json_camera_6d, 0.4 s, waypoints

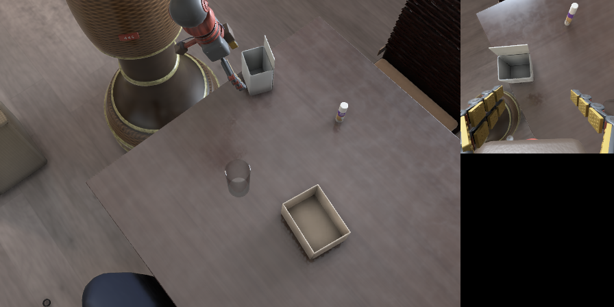R 15 -229 1280, 38 30 88, 24 88 -40, 118. Camera 1271, -4 -40 -91
{"arm": {"position": [0.015, -0.229, 1.280], "rotation": [0.894, -0.365, -0.259, 0.243, 0.882, -0.405], "gripper": 0.118}}

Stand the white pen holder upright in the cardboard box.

{"arm": {"position": [0.036, -0.278, 1.309], "rotation": [0.886, -0.394, -0.243, 0.275, 0.870, -0.408], "gripper": 0.118}}
